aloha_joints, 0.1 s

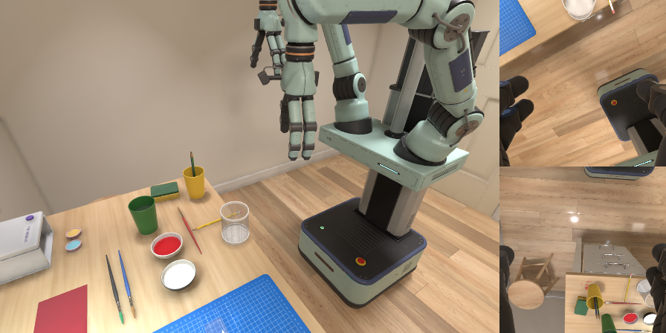R joints -9 12 9 84 -57 110 -107, 518 -234 404, 0 0 -100, 0 100 0, 152, tips 0 -92 177, 15 90 178, -15 90 178. L joints -20 43 -9 52 -48 109 45, 694 151 315, 1 0 -100, -40 -92 0, 124, tips 0 75 177, 15 -72 178, -15 -72 178. Torso joints 415. Camera 1072 600 582, -43 -74 -52, -86 50 0
[-0.346, 0.750, -0.155, 0.912, -0.846, 1.897, 0.785, 0.82, 0.000, 0.075, 0.177, 0.015, -0.072, 0.178, -0.015, -0.072, 0.178, -0.157, 0.210, 0.153, 1.462, -0.988, 1.926, -1.869, 1.00, 0.000, -0.092, 0.177, 0.015, 0.090, 0.178, -0.015, 0.090, 0.178, 0.415]

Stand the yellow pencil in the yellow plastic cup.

[-0.339, 0.792, -0.116, 0.910, -0.837, 1.834, 0.678, 0.72, 0.000, 0.069, 0.177, 0.015, -0.061, 0.178, -0.015, -0.061, 0.178, -0.157, 0.210, 0.153, 1.462, -0.988, 1.927, -1.870, 1.00, 0.000, -0.092, 0.177, 0.015, 0.090, 0.178, -0.015, 0.090, 0.178, 0.415]
